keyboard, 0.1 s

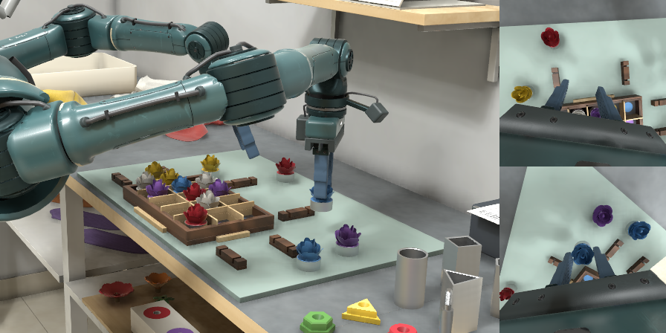R 128 416 1285, 0 100 0, -24 0 -97, 39. L 7 407 1484, 37 93 8, 22 0 -98, 52. Base. Camera 514, 1 29 96, 100 -2 0

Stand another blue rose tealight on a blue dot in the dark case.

R> a23 r3 w8 x3 L> d10 w15 q6
